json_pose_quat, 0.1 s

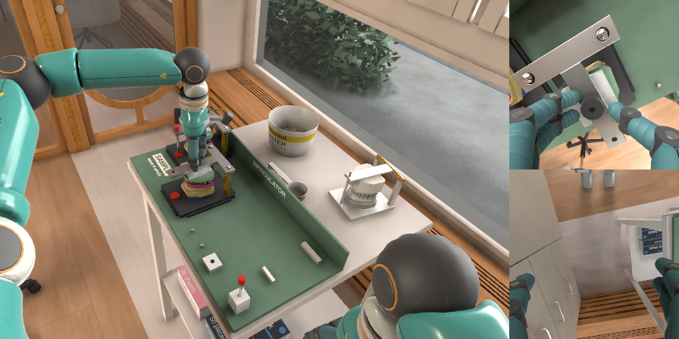R 436 -55 1081, 0 0 -100, 0 100 0, 126, tips 0 -75 146, 12 74 147, -12 74 147. L 427 526 990, 0 0 -100, -40 -92 0, 30, tips 0 24 145, 12 -23 147, -12 -23 147. Camera 238 -143 1553, 35 68 -65, 91 -40 7
{"right": {"position": [0.436, -0.055, 1.081], "rotation": [0.001, 0.000, 1.000, 0.000], "gripper": 0.126, "thumb": [0.000, -0.075, 0.146], "index": [0.012, 0.074, 0.147], "middle": [-0.012, 0.074, 0.147]}, "left": {"position": [0.427, 0.526, 0.990], "rotation": [0.001, -0.979, 0.203, -0.001], "gripper": 0.030, "thumb": [0.000, 0.024, 0.145], "index": [0.012, -0.023, 0.147], "middle": [-0.012, -0.023, 0.147]}}

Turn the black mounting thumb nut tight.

{"left": {"position": [0.428, 0.526, 0.989], "rotation": [0.001, -0.999, -0.048, -0.001], "gripper": 0.031, "thumb": [0.000, 0.023, 0.145], "middle": [-0.012, -0.024, 0.147]}}
